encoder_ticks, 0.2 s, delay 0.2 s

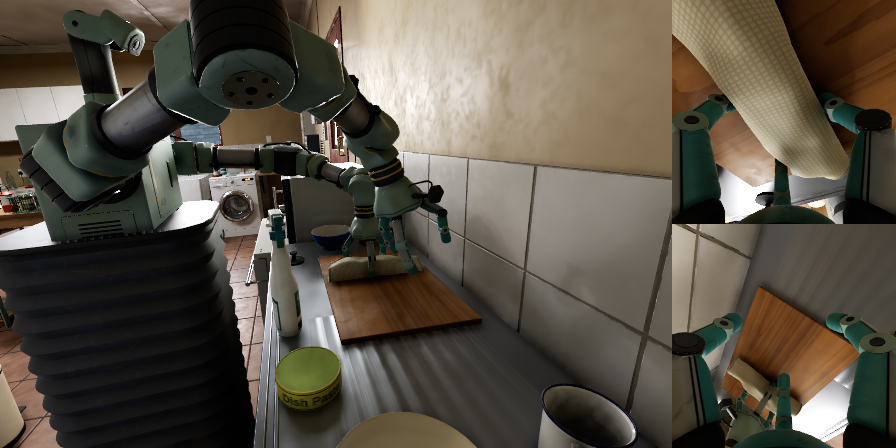R joints 117 40 -127 99 -111 70 46, 594 -265 183, 34 -4 -94, -93 12 -34, 104, tips 0 -60 146, 52 30 147, -52 30 146. L joints 86 6 -105 61 -113 89 -68, 590 25 37, 0 1 -100, -13 -99 -1, 96, tips 0 50 148, 48 -33 147, -49 -33 147. Torso joints 435. Base. Camera 316 -786 407, 22 94 -27, 97 -24 -7
3378,2502,606,3172,790,2841,2571,104,0,-60,146,52,30,147,-52,30,146,3027,2120,857,2747,764,3062,1271,96,0,50,148,48,-33,147,-49,-33,147,435,0,0,2048

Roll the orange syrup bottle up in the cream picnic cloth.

3378,2502,606,3172,790,2841,2571,105,0,-60,146,53,30,146,-52,30,146,3027,2120,858,2747,764,3061,1271,141,0,77,146,70,-37,146,-67,-38,146,435,0,0,2048
